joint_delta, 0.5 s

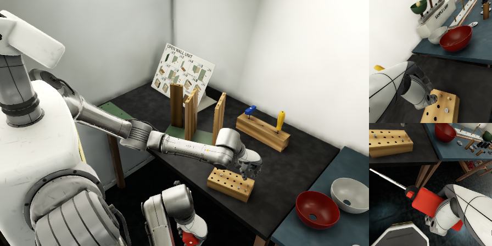R joints 15 27 -63 127 11 -110 107, 372 -86 827, -30 25 -92, 76 -52 -39, 0, tips 17 41 129, 24 57 131, 6 49 130, -11 56 129. L joints 42 11 -47 74 14 -65 42, 720 0 853, -1 0 -100, -97 25 1, 5, tips 16 -35 134, 17 -66 136, 7 -47 80, -10 -44 71. Torso joints 822. Base. Camera 96 -550 1736, 40 68 -61, 87 -50 0

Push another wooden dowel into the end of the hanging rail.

R500500500501499500500500t493521492i498489496m500500500r500498499 L502490498484492507507501t499500500i499499500m500499500r500500499 B500500500
